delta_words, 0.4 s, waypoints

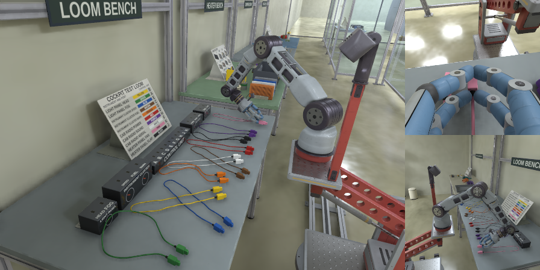R 362 631 1543, 73 58 -37, -45 0 -89, 0, tips 18 -4 147, 18 7 147, -18 9 147, -18 -9 147. Base. Camera 679, 2 44 90, 100 -4 0

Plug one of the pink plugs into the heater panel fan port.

R left 21 up 46 away 6 tipaway 2 tipleft 5t500511494i500483492m500482491r500518491
